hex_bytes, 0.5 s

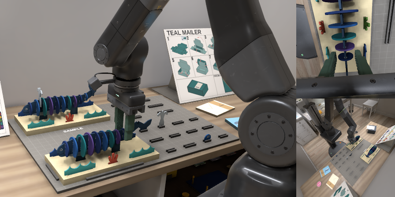R -29 410 832, 0 100 0, -57 1 82, 37. Base. Camera 487, 3 35 94, 100 -9 0

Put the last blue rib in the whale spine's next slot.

7C87FB5197F37F7AA6A9E800800800
